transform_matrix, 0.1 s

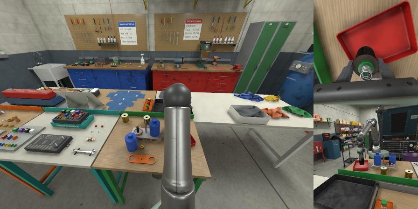R 451 -374 122, 0 0 -100, -79 61 0, 57. Base. Camera 7 102 694, 70 -46 -55, -54 -84 0
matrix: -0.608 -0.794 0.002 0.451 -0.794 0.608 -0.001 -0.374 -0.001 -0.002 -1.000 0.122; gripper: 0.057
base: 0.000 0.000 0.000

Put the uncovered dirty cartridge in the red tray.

matrix: -0.608 -0.794 0.002 0.451 -0.794 0.608 -0.001 -0.374 0.000 -0.002 -1.000 0.097; gripper: 0.049
